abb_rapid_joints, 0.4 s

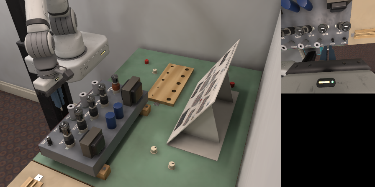R joints 56 22 112 1 46 -56, 325 -394 210, 0 1 -100, -2 -100 -1, 5. Torso joints 534. Base. Camera 902 -896 795, -36 69 -62, 90 42 -6
MoveAbsJ [56.3,21.5,112.3,0.6,46.4,-55.8], vmax, fine, tool0;
g_MoveTo 4.9;
Set_torso [534.0];
Set_base [0.0,0.0,0.0];

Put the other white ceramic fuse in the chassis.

MoveAbsJ [58.2,27.7,111.4,0.2,40.8,-57.5], vmax, fine, tool0;
g_MoveTo 0.0;
Set_base [0.1,0.0,0.0];
